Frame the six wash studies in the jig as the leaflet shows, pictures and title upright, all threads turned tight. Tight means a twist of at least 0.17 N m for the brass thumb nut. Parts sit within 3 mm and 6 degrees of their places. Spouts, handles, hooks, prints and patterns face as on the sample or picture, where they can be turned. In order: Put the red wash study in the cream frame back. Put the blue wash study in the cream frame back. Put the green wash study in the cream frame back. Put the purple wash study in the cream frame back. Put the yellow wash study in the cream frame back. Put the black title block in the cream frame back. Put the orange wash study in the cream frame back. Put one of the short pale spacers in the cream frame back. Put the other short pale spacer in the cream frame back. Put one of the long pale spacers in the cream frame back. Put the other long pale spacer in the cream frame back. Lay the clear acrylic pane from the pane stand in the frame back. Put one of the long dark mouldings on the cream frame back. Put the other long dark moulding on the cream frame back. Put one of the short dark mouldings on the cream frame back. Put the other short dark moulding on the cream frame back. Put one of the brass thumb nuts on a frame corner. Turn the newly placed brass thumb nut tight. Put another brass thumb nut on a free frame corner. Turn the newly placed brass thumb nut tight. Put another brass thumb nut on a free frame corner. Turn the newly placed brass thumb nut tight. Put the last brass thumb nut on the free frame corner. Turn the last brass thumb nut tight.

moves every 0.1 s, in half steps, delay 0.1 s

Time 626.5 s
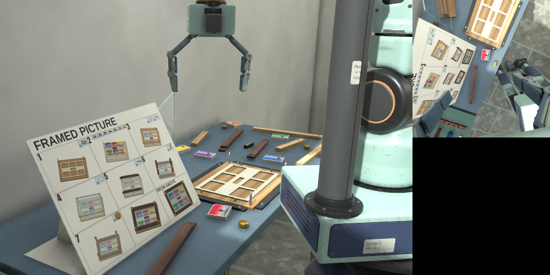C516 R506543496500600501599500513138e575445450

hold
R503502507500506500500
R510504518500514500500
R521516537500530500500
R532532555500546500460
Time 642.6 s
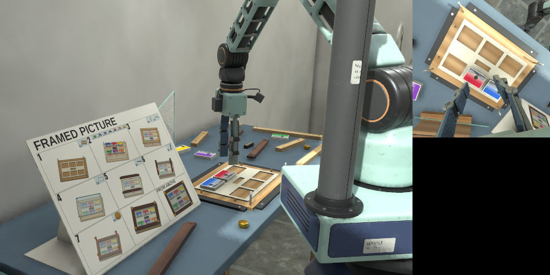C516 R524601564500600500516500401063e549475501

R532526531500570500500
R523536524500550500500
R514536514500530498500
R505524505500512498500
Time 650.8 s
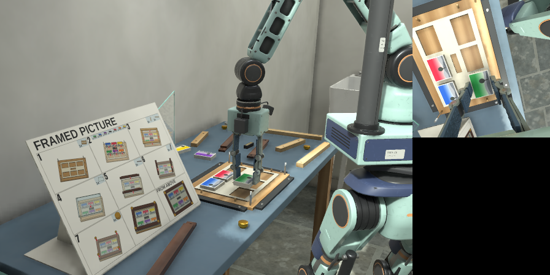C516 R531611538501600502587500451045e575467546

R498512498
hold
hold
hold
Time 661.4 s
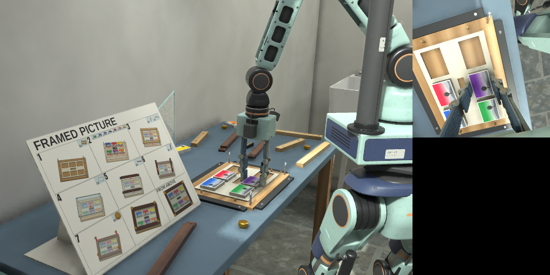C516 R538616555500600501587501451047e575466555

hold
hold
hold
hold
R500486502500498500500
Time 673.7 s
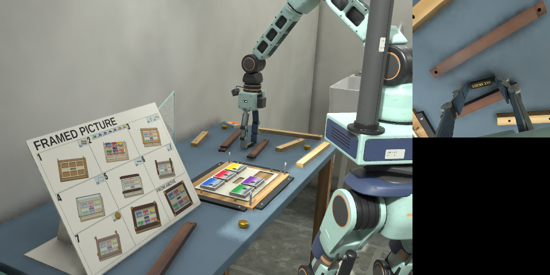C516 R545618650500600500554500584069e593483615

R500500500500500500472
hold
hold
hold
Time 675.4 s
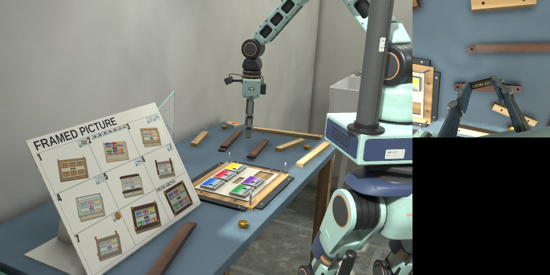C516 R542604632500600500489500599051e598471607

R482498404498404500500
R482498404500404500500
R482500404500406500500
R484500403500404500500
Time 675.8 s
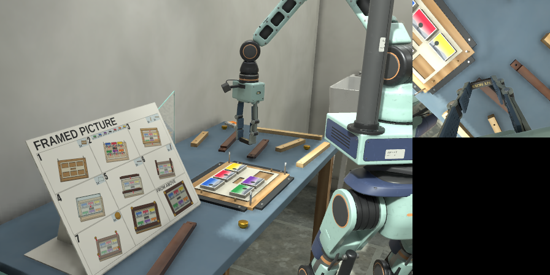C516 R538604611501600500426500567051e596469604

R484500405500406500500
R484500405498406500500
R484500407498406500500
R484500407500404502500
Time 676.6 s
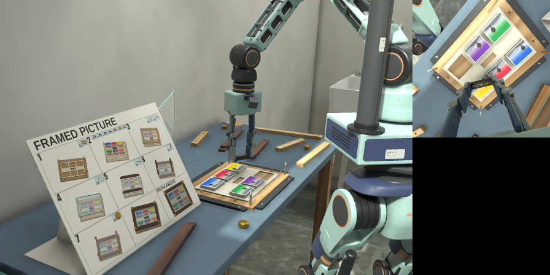C516 R530605570500600502424501435051e584475600

R493540452500446500500
R494538475498470500500
R498526490500488500500e483522506
R500512498
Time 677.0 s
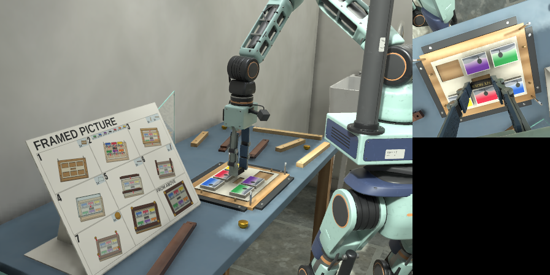C516 R528612561500600502451502413051e577481600

hold
hold
hold
R502504502
R504506503
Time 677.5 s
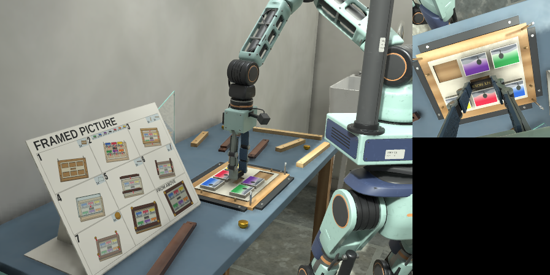C516 R528613561500600502451502413051e577482600

R504508501
R502508500
R500510500
R500510500
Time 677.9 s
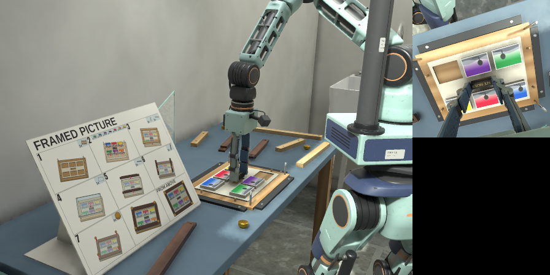C516 R529615561500600502451502413051e576483600

R500510500
R500510500
hold
R500500500
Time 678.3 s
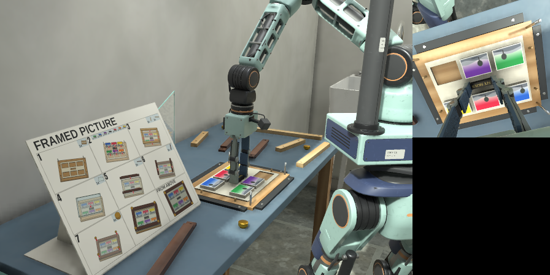C516 R529617561500600503451502413051e575484600

hold
hold
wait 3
R500500500500500500510
hold
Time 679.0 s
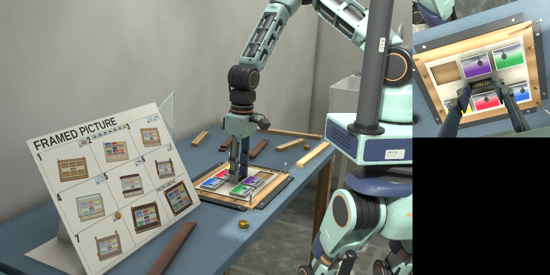C516 R529617561500600502451502413051e575484600

hold
hold
hold
hold
R500484502
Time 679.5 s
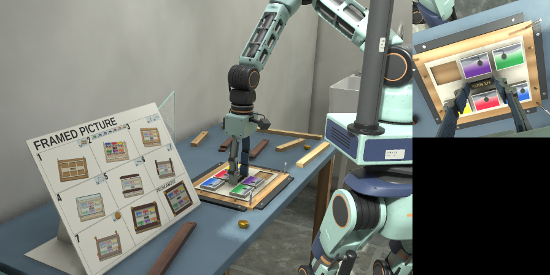C516 R529617561500600502451502413061e575484600

R501466506500504500500
R502444527500518500500
R503432551502536502500
R502446583503556505500
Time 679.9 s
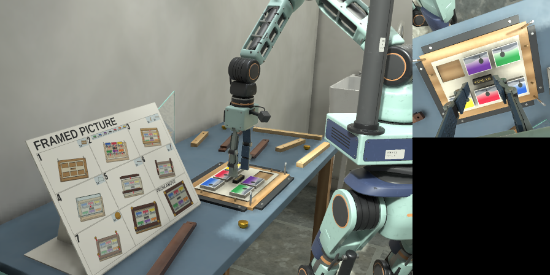C516 R529608565500600503443502418061e584476601

R504472608503572505500
R504492626503582507500
R504498634503584509500
R506500638503584509500
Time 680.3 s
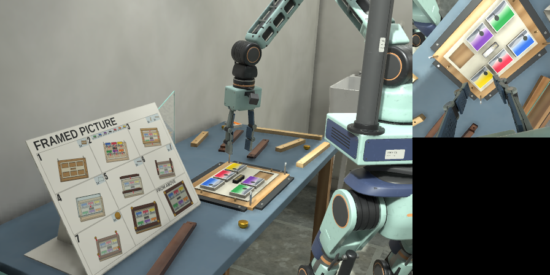C516 R530602589496600506408499460061e594470603

R506502636501584508500
R504500636502584510500
R504500636502584512500
R506500636500584514500
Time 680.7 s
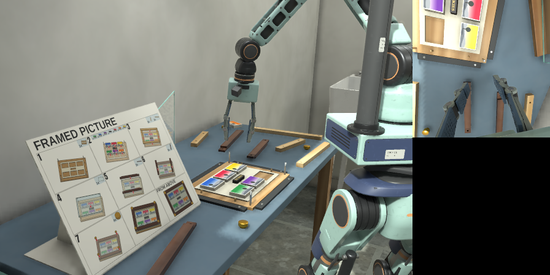C516 R532602619494599510403492523061e599471607

R506502634500582514500
R505502632500582514500
R504500636498584516500
R506500638498584516500
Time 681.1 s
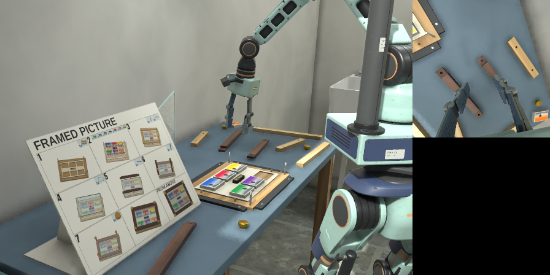C516 R533602648490599514437483576061e601476614

R506500634498582516500
R504500634497582518500
R506500634497580520500
R508502637495582521500e500556540
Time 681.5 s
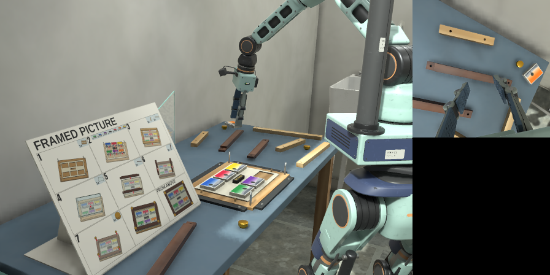C516 R535602678488598518497481598061e600485621

R506502634495580521500e498566542
R506504634493582521500
R506508624493578521500
R505524604495566519500
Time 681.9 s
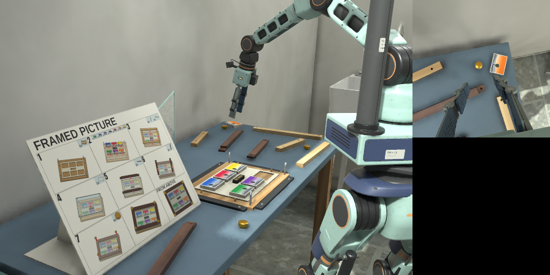C516 R537602707484596522557491582061e598502631

R503538575498550516500
R500538542499530510500
R499528520501514504500
R499514506
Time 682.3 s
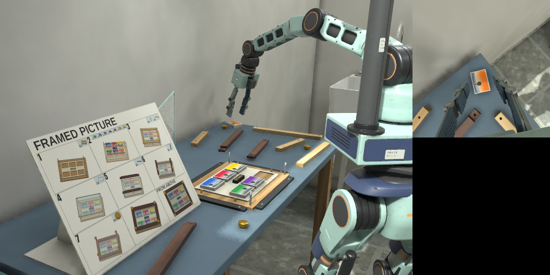C516 R537609721482595524580500560061e596516634

R498504502502500500500
hold
hold
R495506493
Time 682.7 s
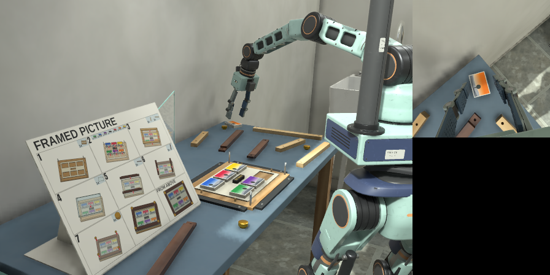C516 R537610721482595525581500559061e596517634

R490514488500498500500
R491526491
R497534495
R500530500
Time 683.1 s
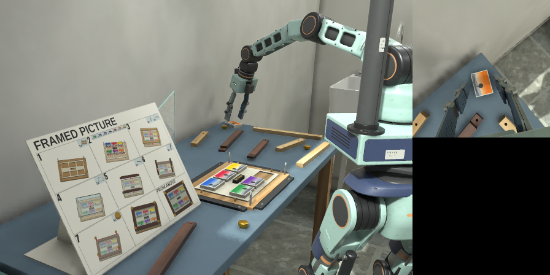C516 R536614720482595525580499560061e595519634

R500518500
hold
R500502500
hold
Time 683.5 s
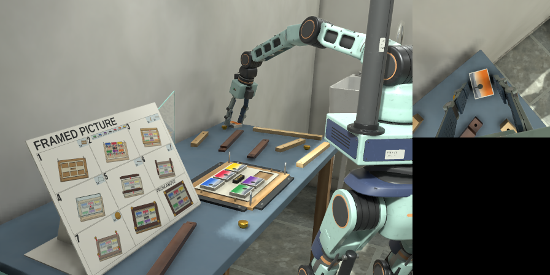C516 R536617720482595525580499560061e595520634

R500500500500500500474
hold
hold
hold
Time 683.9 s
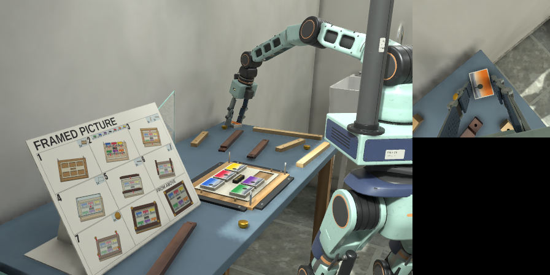C516 R536618720482595525580499560046e595520634

hold
hold
hold
hold
R500486500
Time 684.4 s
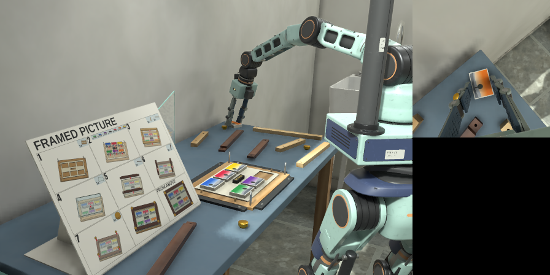C516 R536617720482595525580499560046e595520634

R500468498
R503448482500492500500
R504442462500482500500
R504452432500470500500
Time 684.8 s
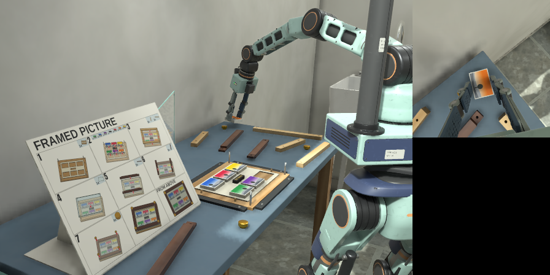C516 R536608716480595525576499564046e598509633

R506474404498462500500
R509488384498454500500
R510496376498452500500
R511500370498450500500
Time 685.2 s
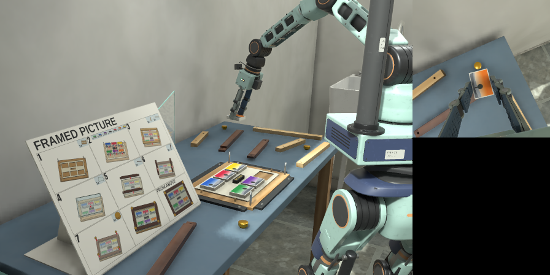C516 R538604693474595517552499585046e607490628

R511500368498450498500
R511498370498452498500
R511500370498450500500
R513500371498450500500
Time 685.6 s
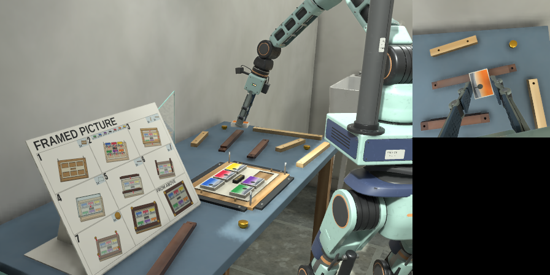C516 R541605664470595507518499598046e615479622

R513500373498450500500
R511500372498450500500
R513500373498450500500
R513500373498452500500
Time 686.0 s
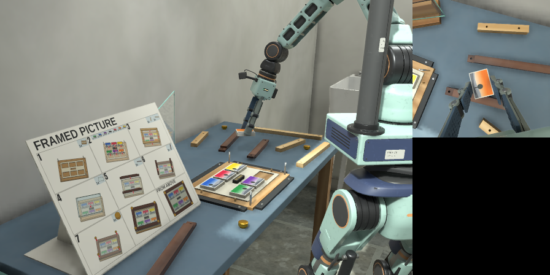C516 R543605636470595495480499598046e620473618

R513500373500452498500e506486489
R513500371500450498500e499488490
R513500373498450500500e492490487
R513502373498452500500e484492485
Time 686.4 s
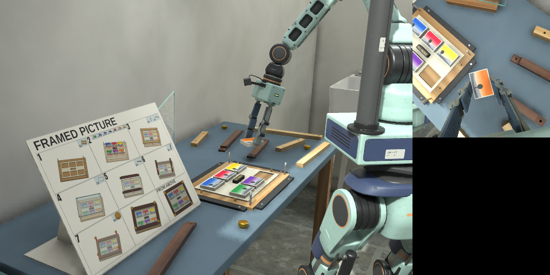C516 R546605608474596485446499584046e620470615

R513502371498452500500
R512504376500452500500
R512512389500454500500
R509526412498464498500
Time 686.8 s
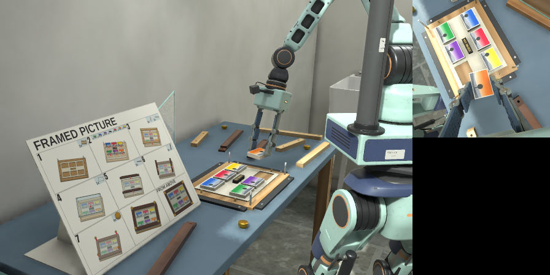C516 R549606582481596478420498560046e612468610

R507538436498474500500
R503538466498486500500
R502526488500494500500
R500512498
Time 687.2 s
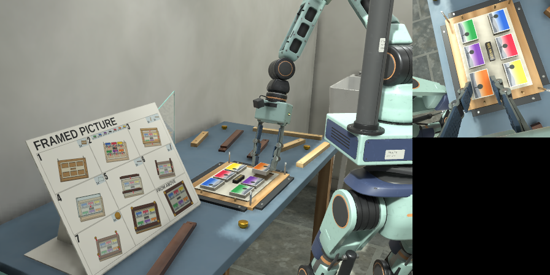C516 R549613573485596475413500549046e602472610

hold
hold
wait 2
R500502500
R498506498498500498500
